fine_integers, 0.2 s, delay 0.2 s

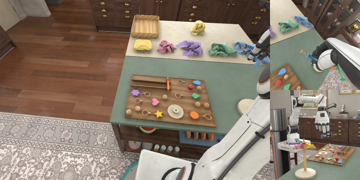R 691 -272 1087, -4 21 -98, 51 -83 -20, 5, tips 21 54 176, 33 81 178, 8 81 177, -15 61 80, -31 59 72. Base. Camera 15 174 1513, 60 15 -79, 25 -97 0
69069,-27194,108716,-28237,-7894,-262,546,2114,5409,17587,3255,8090,17787,806,8080,17737,-1454,6058,7964,-3123,5947,7224,0,0,0

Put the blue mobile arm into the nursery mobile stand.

69761,-37249,111431,-28162,-9170,-1963,0,2443,8797,16098,2965,6288,17069,748,6420,16922,-1471,6027,7985,-3045,5862,7259,-14,17,-1
